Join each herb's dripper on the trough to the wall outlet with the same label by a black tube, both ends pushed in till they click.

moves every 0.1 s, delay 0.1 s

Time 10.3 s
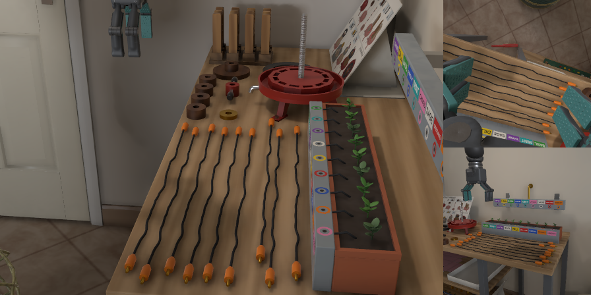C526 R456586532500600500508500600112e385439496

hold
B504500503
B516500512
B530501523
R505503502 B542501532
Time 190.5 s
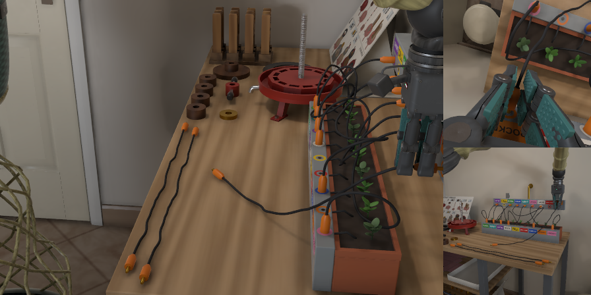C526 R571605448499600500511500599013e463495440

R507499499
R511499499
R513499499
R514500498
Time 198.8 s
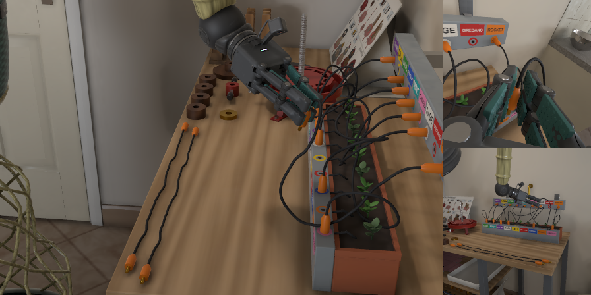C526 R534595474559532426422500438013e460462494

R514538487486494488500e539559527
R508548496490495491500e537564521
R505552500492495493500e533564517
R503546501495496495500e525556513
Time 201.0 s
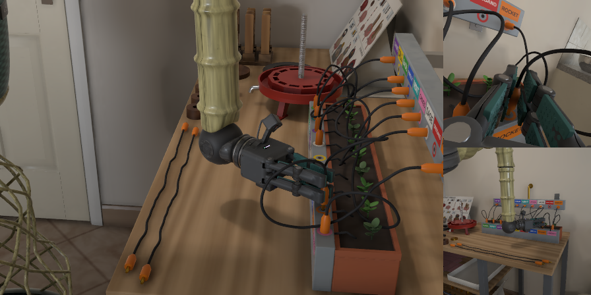C526 R540627469572500430430500428013e485508510

hold
hold
hold
R500507500e502504495
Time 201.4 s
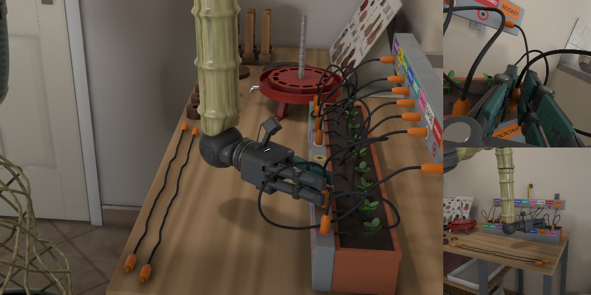C526 R540628469571499430430500429013e485510511

R500512500
R500515500
R500518500
R500520500
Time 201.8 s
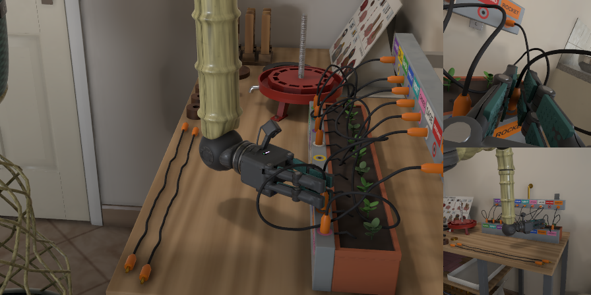C526 R540630469571498430430500429013e486512510

R500518500
hold
R500514500
R500507500
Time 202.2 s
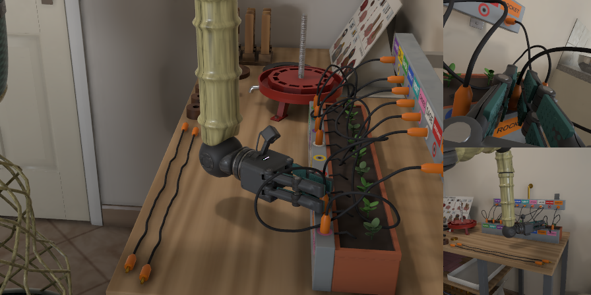C526 R540632469572496430430500428013e487515511

R500501501e497488495
R500499500
hold
hold
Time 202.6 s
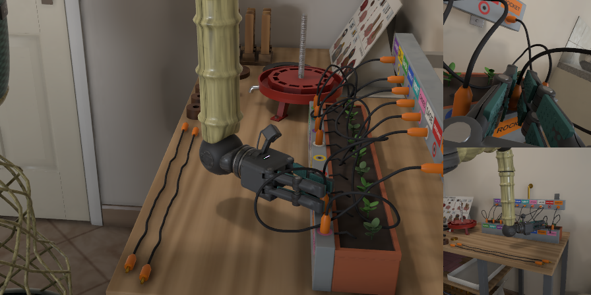C526 R540632469572499430430500428013e486513510

R499499501501500501513
hold
hold
hold
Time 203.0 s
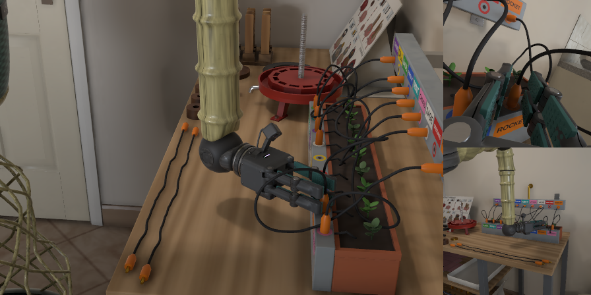C526 R540631469572500430430500428026e486512510

R497500503
R481497519
R466491533501500502500e494485516
R469479531506500506503e488463502
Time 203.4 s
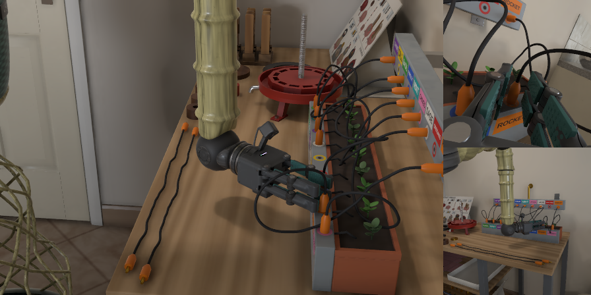C526 R537631472572501430430500428026e485511512

R481469518511500511504e480442485
R489466508513501513500e474435474
R492466507514501514500e468434468
R492467514515502515500e464437466
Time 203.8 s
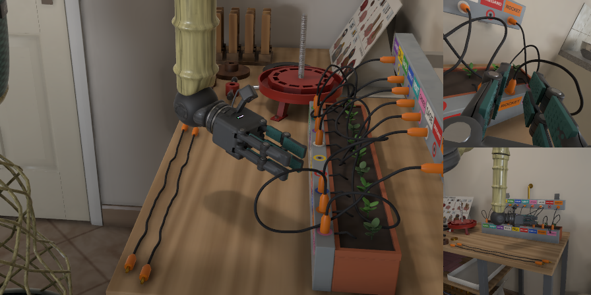C526 R527620481570520432430500428030e478490508

R488469523516504516506e462443466
R482480536517508516500e470458476
R478493547518512515500e481476486
R477503555517515514503e493492494
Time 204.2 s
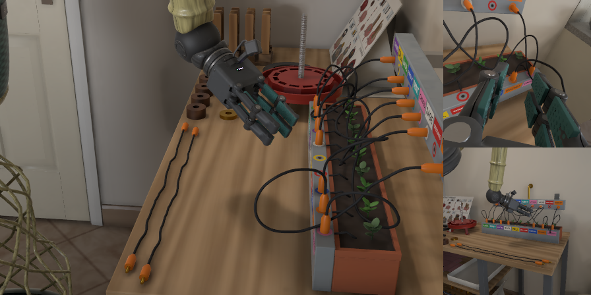C526 R521608491558550436426500433036e463467496

R477508560516516512506e501502497
R475510561517516511500e507509497
R475511561518516510500e509512495
R475512561518517508500e512515494
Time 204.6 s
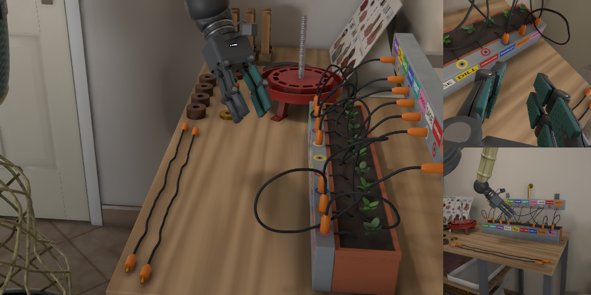C526 R511611516533573441413500451042e463466494

R475514561518517508504e513518494
R475517561519516507500e514521496
R476519560519516505500e515522497
R476520559519516504500e516523500
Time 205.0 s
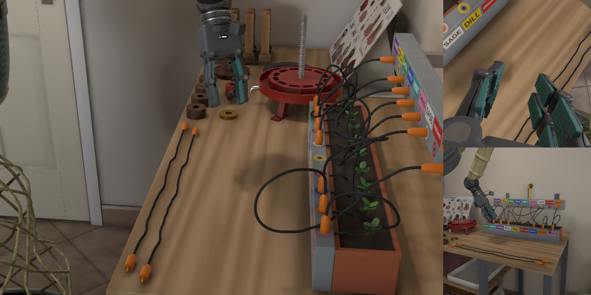C526 R500616542512590457404500473046e468473494

R476522559519516503500e515524502
R477524558520515502500e514524506
R477525557519515501500e513522510
R481521549516513500500e510517512
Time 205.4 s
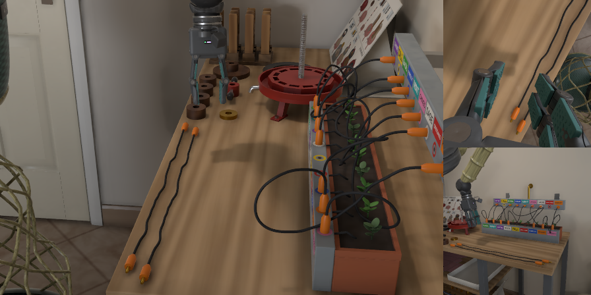C526 R490626567501598482400501496046e474482496

R485517538513510500500
R491509521508506500500
hold
hold
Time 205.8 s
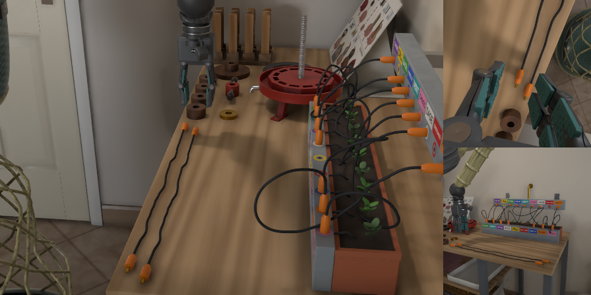C526 R484633583500600499401500511046e477487502

hold
hold
R500500501
R500500501
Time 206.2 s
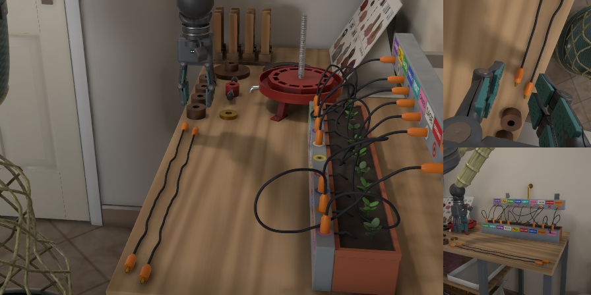C526 R484633583500600500401500511046e477487501

R500501501
hold
hold
hold
R497514499500500500485
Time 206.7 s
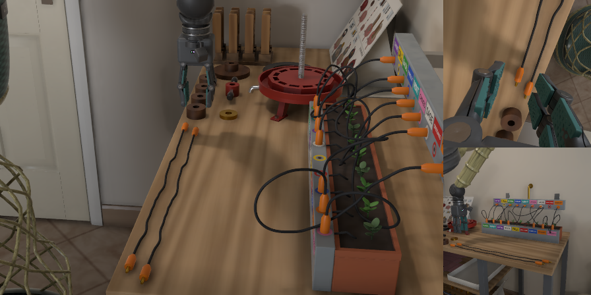C526 R484633584500600500401500511046e477488501

R495529499500500500475e507515513
R495539499e510522516
R497539499e510523517
R498529499e507517514
